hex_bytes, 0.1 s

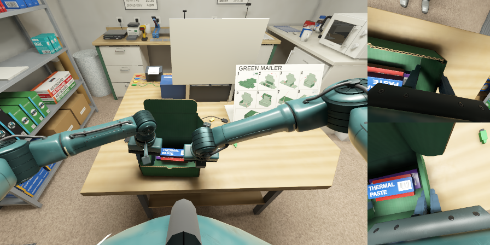R 56 513 338, 1 94 34, 100 0 -3, 9. L -147 527 345, -13 99 1, -99 -13 2, 41. Base. Head 0 43. Camera 560, 0 68 73, 100 0 0

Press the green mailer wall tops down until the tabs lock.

800800800800800800FF580180982480B8027FAA7D800800800800800
